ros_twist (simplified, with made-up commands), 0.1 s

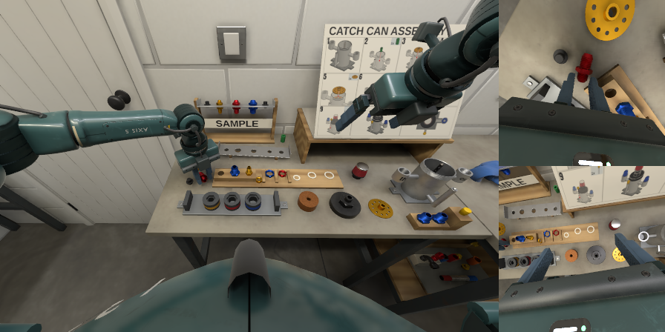R 441 -249 260, 49 5 -87, 9 -100 0, 110. L 490 144 29, 0 0 -100, 56 -83 0, 25. Base. Head 0 46. Camera 110 0 472, 70 0 -72, 0 -100 0

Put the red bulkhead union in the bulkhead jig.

right_twist: {linear: {x: 0.000, y: 0.000, z: 0.000}, angular: {x: 0.00, y: 0.00, z: 0.00}}
right_gripper: {position: 0.110}
left_twist: {linear: {x: 0.013, y: 0.011, z: 0.072}, angular: {x: -0.18, y: 0.21, z: 0.00}}
left_gripper: {position: 0.025}
cmd_vel: {linear: {x: 0.000, y: 0.000}, angular: {z: 0.00}}
head: {pan: 0.00, tilt: 0.00}
